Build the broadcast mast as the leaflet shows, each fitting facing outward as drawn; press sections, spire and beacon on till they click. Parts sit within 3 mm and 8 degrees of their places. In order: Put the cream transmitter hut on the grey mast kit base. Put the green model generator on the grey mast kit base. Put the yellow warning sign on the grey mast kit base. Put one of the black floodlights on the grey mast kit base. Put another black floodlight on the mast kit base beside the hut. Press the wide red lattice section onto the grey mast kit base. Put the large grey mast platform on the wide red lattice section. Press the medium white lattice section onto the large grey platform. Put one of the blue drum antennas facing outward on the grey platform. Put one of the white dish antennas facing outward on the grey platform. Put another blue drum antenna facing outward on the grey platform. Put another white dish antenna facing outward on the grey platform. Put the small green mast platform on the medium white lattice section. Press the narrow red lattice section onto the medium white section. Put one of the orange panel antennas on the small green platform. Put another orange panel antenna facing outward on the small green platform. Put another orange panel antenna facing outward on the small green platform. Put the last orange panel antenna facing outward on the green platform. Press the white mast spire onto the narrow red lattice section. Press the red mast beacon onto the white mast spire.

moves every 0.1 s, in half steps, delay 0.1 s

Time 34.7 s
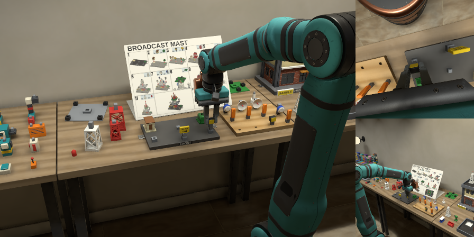C529 R526664543500600500404500473023

R500512500
R502510499
R501506497
hold
hold
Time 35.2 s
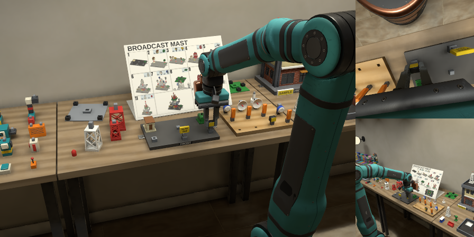C529 R526666543500600500404500473023

R502500499500500500513
hold
hold
R499498498
hold
hold
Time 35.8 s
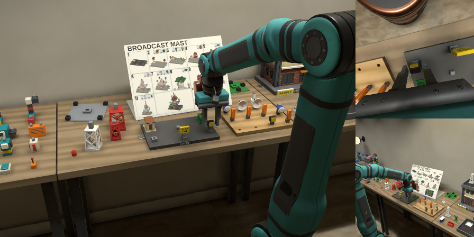C529 R526667543500600500404500473036

hold
R502482499
R504462500
R517438501
R536428506
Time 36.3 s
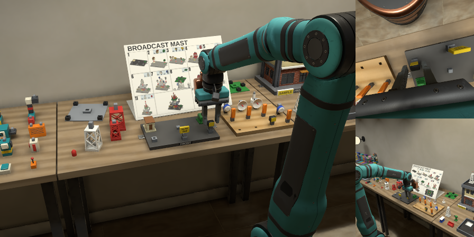C529 R527663543500600500404500473036

R574442514500502500500
R607466523500502500503
R629490528500502500500
R634500530
R634506530
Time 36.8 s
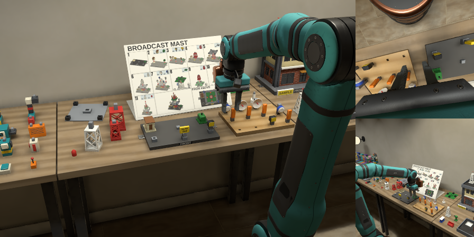C529 R547654548499600500404499474039

R633510528502502499500
R629514528
R623518527501502497500
R605522524
R585524517
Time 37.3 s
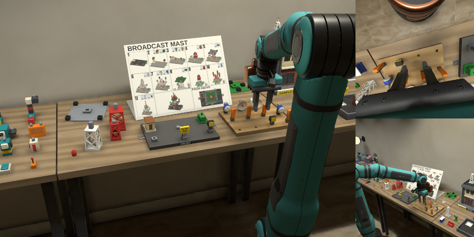C529 R576657554499600501403499475039

R555524509
R531522505
R512514500
hold
R499500498500500500500
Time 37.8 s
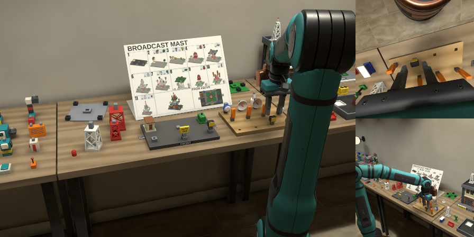C529 R586662556500600501403500475039

hold
R500498500
hold
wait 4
R499510498500498500500
R499524498499496498500
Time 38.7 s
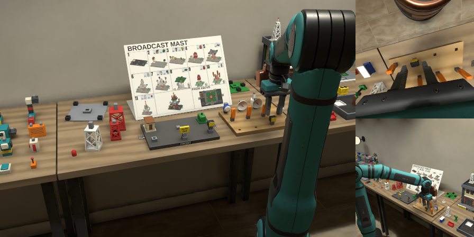C529 R586662557500600500403500475039

R499534498
R501534497
R500524496
R501512497
hold
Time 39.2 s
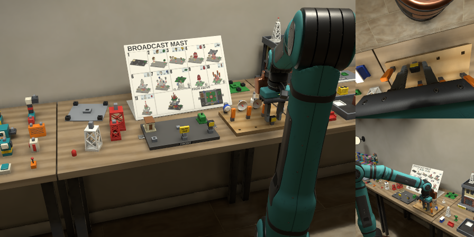C529 R586669556500600500404500473039

R499500498
R499498498500500500473
hold
hold
hold
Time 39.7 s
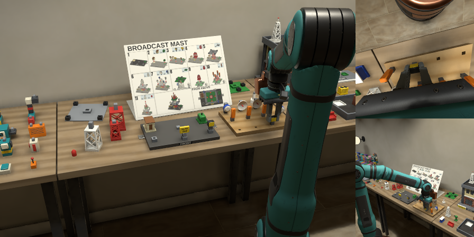C529 R586669556500600500404500473023

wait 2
R499480498
R498456497
R490422494
R474402492
R434410483
R398432473
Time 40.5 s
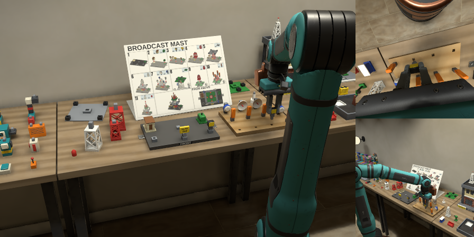C529 R584658556500600500404500473023

R370456466
R362468463501500502500
R359478463
R358484461
R358490461
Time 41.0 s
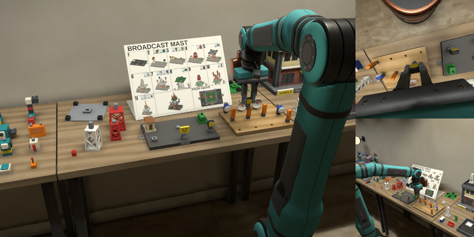C529 R557647549501600500404501473023

R356494462
R356498462
R356500462
R358504461499498503500
R358508461
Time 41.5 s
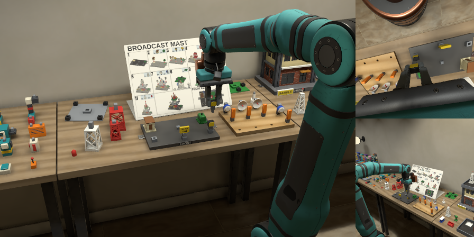C529 R524645541501600501404501473023

R358514461
R359520463
R363530465
R373542466
R397554471
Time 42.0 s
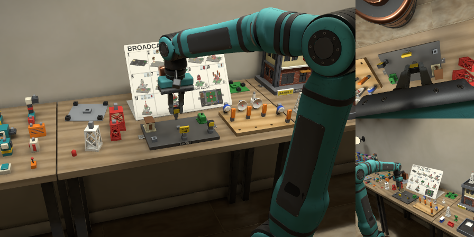C529 R492649533501600501404501472023

R424558478
R457552486
R481538495
R496520498
R502508499501500502500
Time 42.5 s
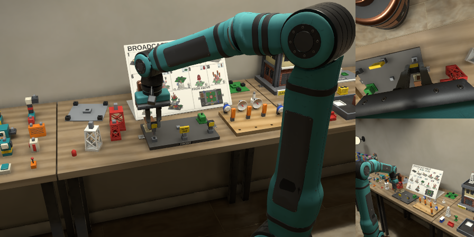C529 R476660529500600500404501472023

hold
R502498499
hold
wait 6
R502500499
R502504499499502498500
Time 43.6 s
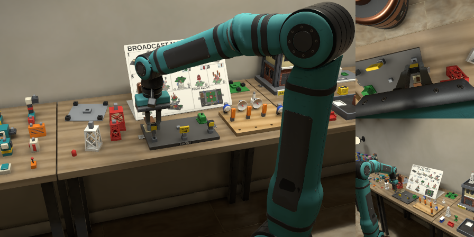C529 R475662529500600501404500472023

R504508500
R503508501
R503506498
R501504497
R502506499
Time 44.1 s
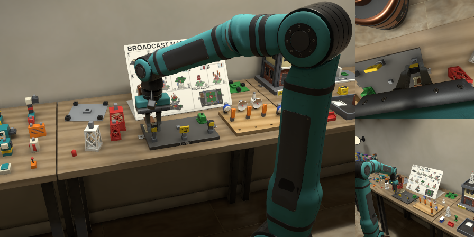C529 R476664529501600500404501473023

R502508499
R502510499
R502510499
R502508499
hold
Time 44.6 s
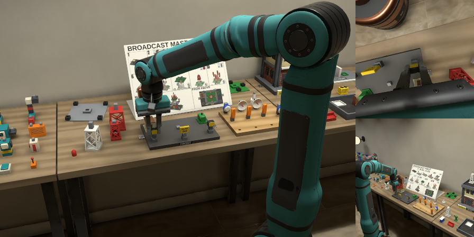C529 R476666529501600500404501473023

hold
R502498499501500502513
hold
hold
hold
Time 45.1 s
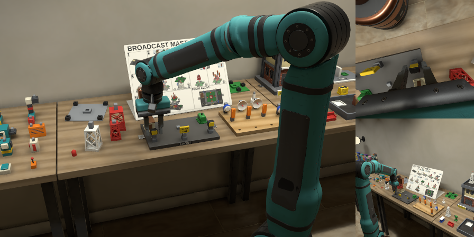C529 R476666529500600501404500473036

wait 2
R502482499
R498464501
R484444512
R464434529
R436436549500502500500
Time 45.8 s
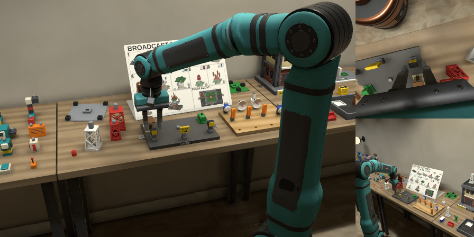C529 R474660530500600501404500473036

R420444564499504498494
R408454573
R404460578500504500500
R405468575501504502500
R410476572501504502500
